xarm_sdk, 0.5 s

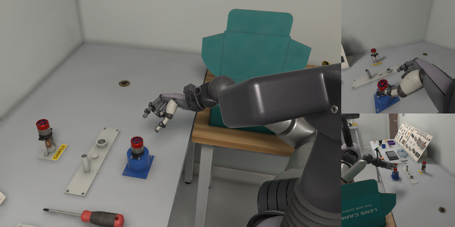R 439 -273 140, 41 65 -64, 84 -54 -1, 36, tips 12 7 105, 12 73 105, 5 37 62, -8 34 55. Base. Camera 103 297 658, 36 -72 -60, -89 -45 1
arm.set_servo_cartesian([439.3, -272.7, 140.1, -179.5, -50.1, 57.0])
arm.set_gripper_position(376)
arm.move_thumb(12.3, 6.5, 104.9)
arm.move_index(12.2, 72.5, 105.5)
arm.move_middle(4.8, 37.0, 62.2)
arm.move_ring(-8.2, 33.5, 55.4)
base.move(0.0, 0.0, 0.0)

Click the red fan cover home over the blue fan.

arm.set_servo_cartesian([429.7, -286.3, 158.6, -179.4, -50.0, 57.1])
arm.set_gripper_position(385)
arm.move_thumb(12.4, 5.8, 104.8)
arm.move_index(12.2, 73.0, 105.5)
arm.move_middle(4.8, 37.0, 62.3)
arm.move_ring(-8.2, 33.6, 54.7)
base.move(-0.1, 0.1, 0.0)
